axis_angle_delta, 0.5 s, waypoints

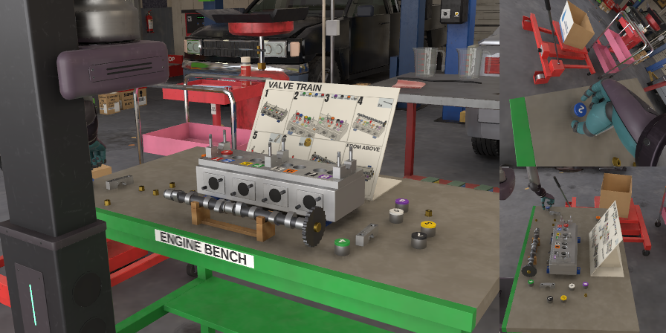R 312 412 29, -1 0 -100, 71 70 -1, 31, tips 15 15 124, 15 78 126, 6 44 74, -10 41 66, -21 39 60. Base. Camera -714 -904 499, 78 57 -27, 58 -81 -3

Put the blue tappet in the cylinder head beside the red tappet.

position: 0.0 0.0 -0.2; rotation: -0.11 -0.69 -0.71 0.5; gripper: 2.8; thumb: 0.0 0.3 0.0; index: 0.0 -0.1 0.0; middle: 0.0 0.0 0.0; ring: 0.0 0.0 -0.1; little: 0.0 0.0 0.0
base: 0.0 0.0 0.0
